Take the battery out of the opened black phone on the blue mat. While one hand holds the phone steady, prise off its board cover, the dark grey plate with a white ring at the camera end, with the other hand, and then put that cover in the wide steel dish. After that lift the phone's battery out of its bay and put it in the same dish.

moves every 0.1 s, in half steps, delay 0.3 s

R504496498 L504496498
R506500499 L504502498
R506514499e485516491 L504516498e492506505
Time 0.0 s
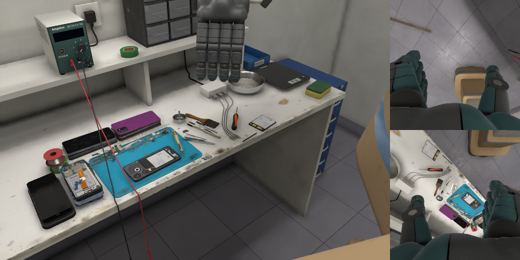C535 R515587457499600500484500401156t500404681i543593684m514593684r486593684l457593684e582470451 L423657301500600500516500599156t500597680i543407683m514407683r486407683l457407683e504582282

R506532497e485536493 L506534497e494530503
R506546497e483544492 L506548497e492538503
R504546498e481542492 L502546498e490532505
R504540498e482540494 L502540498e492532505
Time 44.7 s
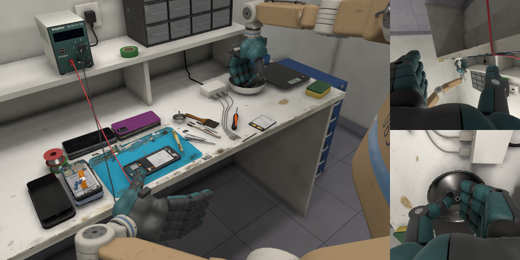C535 R549649547500600500441500581015t500482674i543523681m514523681r486523681l457523681e597569479 L479652396541533585414483548156t500596681i543407683m514407683r486407683l457407683e524607303

R507494493t500504499i500498500m500498500r500498500l500498500
Rt500507497i500496499m500496499r500496499l500496499
Ri500497499m500497499r500497499l500497499
hold
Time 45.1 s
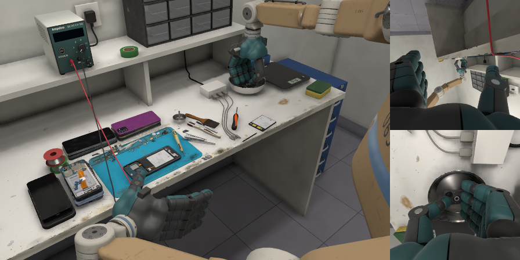C535 R550649547500600500441500581020t500479676i543526682m514526682r486526682l457526682e598569479 L479652396541533585414483548156t500596681i543407683m514407683r486407683l457407683e524607303

Rt500501500
hold
Rt500499501
Rt500506499i500492499m500492499r500492499l500492499
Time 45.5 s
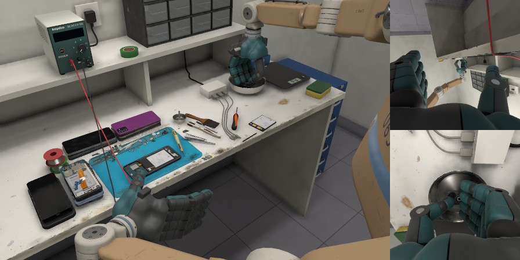C535 R550649547500600500441500581011t500486673i543523681m514523681r486523681l457523681e598569479 L479652396541533585414483548156t500596681i543407683m514407683r486407683l457407683e524607303

hold
Rt500505500
Rt500483508i500506503m500506503r500507504l500506503
R502500496t500479509r500510504
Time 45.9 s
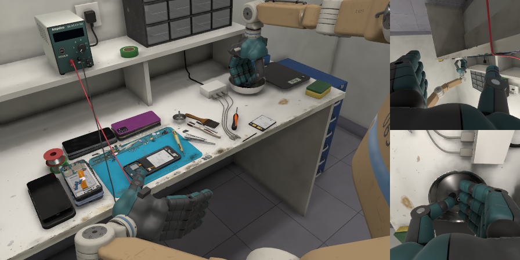C535 R550649547500600500441500581006t500487673i543519680m514519680r486519680l457519680e598569479 L479652396541533585414483548156t500596681i543407683m514407683r486407683l457407683e524607304

R502502496t500477509r500510504
R502502496t500482506i500503501m500503501r500504501l500503501
R505504494t500487503r500501500
hold
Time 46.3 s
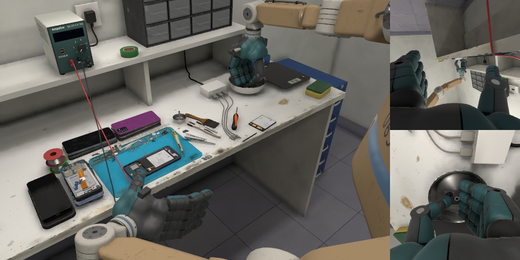C535 R550650547500600500441500581023t500474680i543523683m514523683r486523683l457523683e597570479 L479652396541533585414483548156t500596681i543407683m514407683r486407683l457407683e524607304

Rt500493501
Rt500496501
Rt500497500
Rt500499500
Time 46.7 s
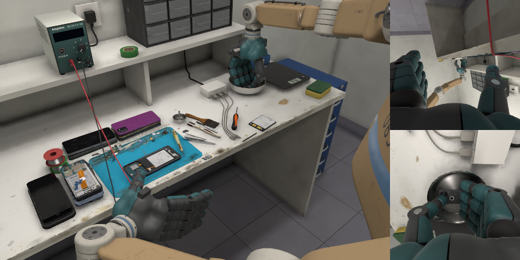C535 R550650547500600500441501580032t500466682i543524683m514524683r486524683l457524683e596570479 L479652396541533585414483548156t500596681i543407683m514407683r486407683l457407683e524607304

Rt500501500
R504500498500502500500t500501500
R504490500494502495500t500502500
R502486496493500493500t500507498i500499500m500499500r500499500l500499500
Rt500517494i500494498m500494498r500494498l500494498
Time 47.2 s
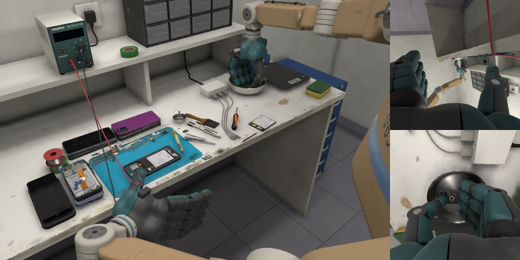C535 R550650547501600499441501580031t500467682i543524683m514524683r486524683l457524683e596570479 L480652396541533585414483548156t500596681i543407683m514407683r486407683l457407683e524607304

R503490492t500526490i500490497m500490497r500490497l500490497
Rt500529488i500488496m500488496r500488496l500488496
R505494494t500521491
R505500494t500490505i500505502m500505502r500505502l500505502
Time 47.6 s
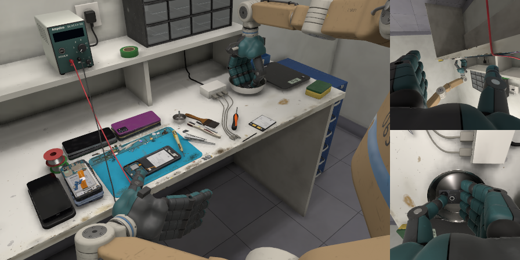C535 R549649547504600495441507581030t500468681i543524684m514524684r486524684l457524684e589569479 L479652396541533585414484548156t500596681i543407683m514407683r486407683l457407683e524607304

R505504494t500484507r500509504
R505508492t500481508r500510504
R503506490t500483506i500504502m500504502l500504502
Rt500486504r500505502
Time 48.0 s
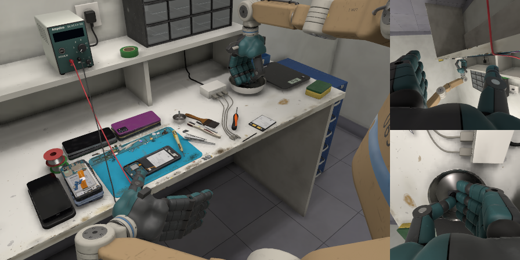C535 R550649547504600496441506581003t500486676i543516681m514516681r486515681l457516681e588569479 L480652396541533585414483548156t500596681i543407683m514407683r486407683l457407683e524607304

Rt500489503m500503501
Rr500505502
Rm500504502
Rr500506503
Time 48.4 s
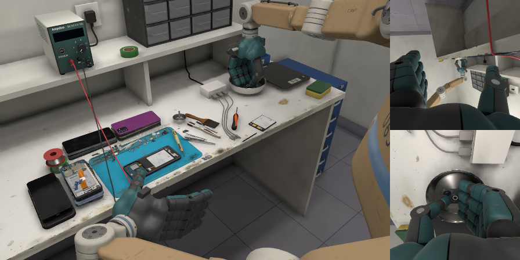C535 R549650548503600496441505581018t500475681i543519683m514519683r486519683l457519683e588570478 L479652396541533585414483548156t500596681i543407683m514407683r486407683l457407683e524607304

R507502493t500496500r500505502
Rt500496500i500503500m500506501r500508502l500503500
R505504492t500502498i500503500m500507501r500509501l500503500
Rt500505498
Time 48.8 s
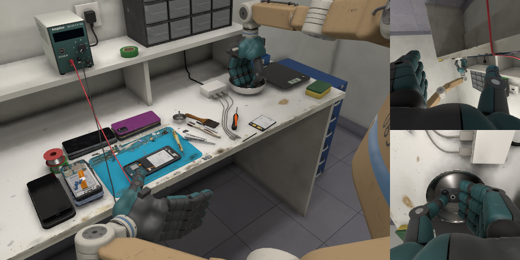C535 R549650547503600496441506581027t500468683i543521684m514521684r486521684l457521684e588570478 L480652396541533585414483548156t500596681i543407683m514407683r486407683l457407683e524607304

Rt500506498m500507501r500508502
Rt500501498i500504500m500510501r500511501l500504500
Rt500500499m500510501r500512501
Rm500510501r500512501
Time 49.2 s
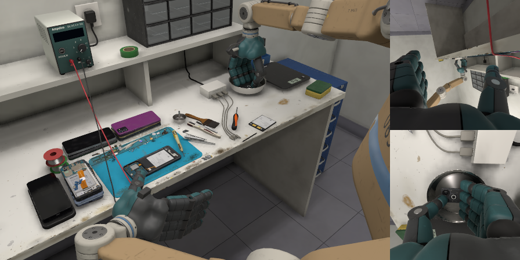C535 R550650547504600495441506580028t500469682i543523683m514523683r486523683l457523683e588570478 L480652396541533585414483548156t500596681i543407683m514407683r486407683l457407683e524607304

Rm500509501r500511502
Rt500497500i500504501m500512501r500514502l500504501
hold
Rt500497500m500511501r500513501
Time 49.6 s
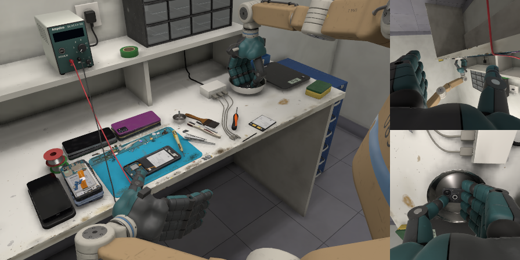C535 R550650547504600496441506580031t500470680i543527683m514527683r486527683l457527683e588570478 L480652396541533585414483548156t500596681i543407683m514407683r486407683l457407683e524607304

Rm500510501
Rr500511501
Ri500499500m500508501l500499500
Rm500507501r500509501
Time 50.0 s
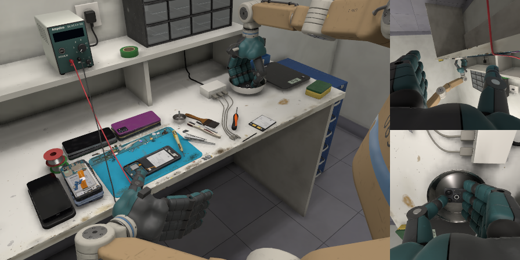C535 R550650547503600496441506580038t500467681i543531683m514531683r486531683l457531683e588570478 L480652396541533585414483548156t500596681i543407683m514407683r486407683l457407683e524607304

hold
Rm500506501r500508502
R505498494 L502490498
R503486494m500505501r500507502e474484496 L502478498e496476504
R503468492e474468494 L504462498500500502500e496458504
R503452492m500501501r500502501e476458496 L504454496e492444503
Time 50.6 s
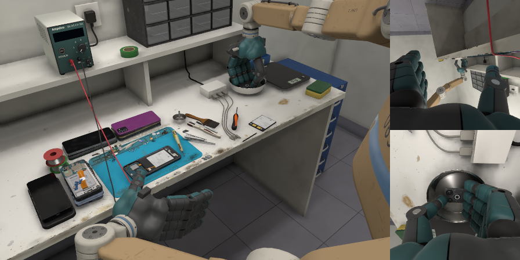C535 R550650547503600496441505581040t500467681i543532683m514532683r486532683l457532683e588570478 L480652396541533585414483548156t500596681i543407683m514407683r486407683l457407683e524607304

R507456491m500498500r500498500e476462496 L506462495500500500500e490446505
R507474491m500497500r500497500e476478496 L505476494e488462505
hold
hold
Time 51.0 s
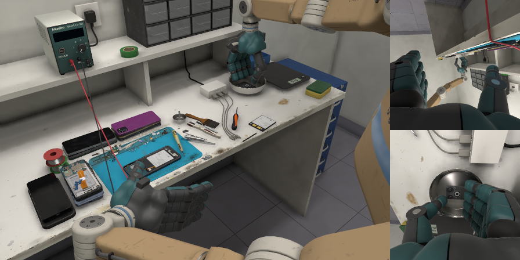C535 R549644548504600495441506581041t500467681i543533684m514533684r486533684l457533684e587564478 L479645396541534585414483548156t500596681i543407683m514407683r486407683l457407683e524602304

Rm500499500r500499500 L502496498
hold
hold
R503484492506498505500t500494500i500505500m500505500r500505500l500505500 L504498498
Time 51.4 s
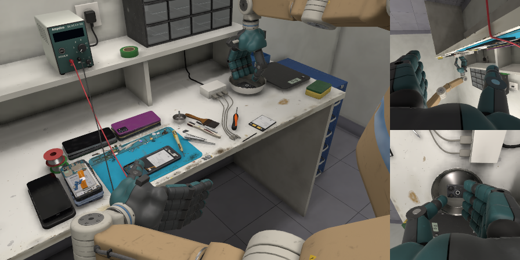C535 R549643547504600495441506581038t500467681i543531684m514531684r486531684l457531684e587561478 L479644396541534585414483548156t500596681i543407683m514407683r486407683l457407683e524598303

R500476480509494507500 L502502500498498500500
R501470470511490509500 L504502502
R492472457509486509500 L504504502498498500500
R471472439509476507500t500493500i500506500m500506500r500506500l500506500 L502506504496496500500
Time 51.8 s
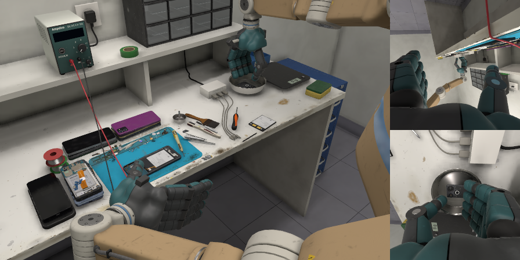C535 R549640546502600499439502580044t500464681i543534684m514534684r486534684l457534684e596561479 L479644396541534585414484548156t500596681i543407683m514407683r486407683l457407683e524598304

R450476423509466507500t500491500i500509500m500509500r500509500l500509500 L497508506496496500500
R437480412510462505500 L499510506496496500500
R432484408508460501500 L500510504496496500500
R430488408504456500500 L501510506496496500500
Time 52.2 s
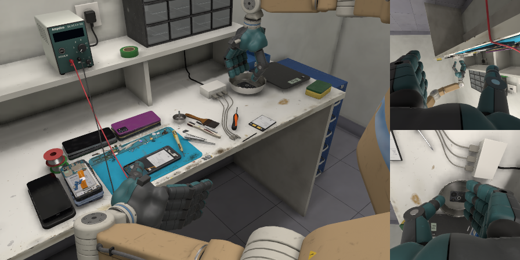C535 R542636534496600507426493567056t500458681i543540684m514540684r486540684l457540684e611555480 L479647398539536585413485546156t500596681i543407683m514407683r486407683l457407683e523597305

R432492408502456500500 L499508506496496500500
R432496406502458500500 L501508506496496500500
R430498404502460500500 L501508506496496500500
R430500404500460498500 L504508504496496500500
